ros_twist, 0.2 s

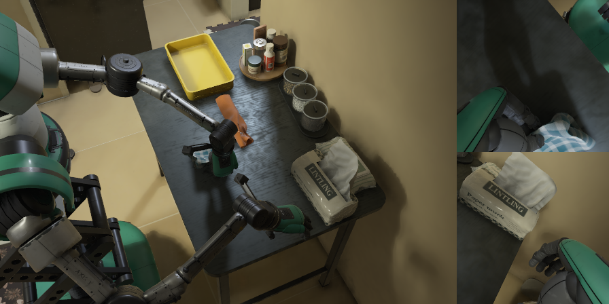R 585 -335 121, 1 -1 -100, 100 0 1, 56, tips 15 12 124, 21 82 126, 4 82 125, -13 82 122, -28 85 109. L 504 -6 54, 0 74 -67, 0 67 74, 0, tips 14 -35 125, 21 -50 126, 4 -51 126, -12 -47 122, -28 -49 109. Base. Camera 278 -775 1127, 21 58 -79, 93 -37 -2

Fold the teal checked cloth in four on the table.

right_twist: {linear: {x: 0.000, y: 0.000, z: 0.000}, angular: {x: 0.00, y: 0.00, z: 0.00}}
right_gripper: {position: 0.055}
right_thumb: {thumb_x: 0.000, thumb_y: 0.000, thumb_z: 0.000}
right_index: {index_x: 0.000, index_y: 0.000, index_z: 0.000}
right_middle: {middle_x: 0.000, middle_y: 0.000, middle_z: 0.000}
right_ring: {ring_x: 0.000, ring_y: 0.000, ring_z: 0.000}
right_little: {little_x: 0.000, little_y: 0.000, little_z: 0.000}
left_twist: {linear: {x: -0.001, y: -0.064, z: -0.052}, angular: {x: -0.18, y: 0.02, z: 0.01}}
left_gripper: {position: 0.000}
left_thumb: {thumb_x: 0.000, thumb_y: 0.000, thumb_z: 0.000}
left_index: {index_x: 0.000, index_y: 0.000, index_z: 0.000}
left_middle: {middle_x: 0.000, middle_y: 0.000, middle_z: 0.000}
left_ring: {ring_x: 0.000, ring_y: 0.000, ring_z: 0.000}
left_little: {little_x: 0.000, little_y: 0.000, little_z: 0.000}
cmd_vel: {linear: {x: 0.000, y: 0.000}, angular: {z: 0.00}}
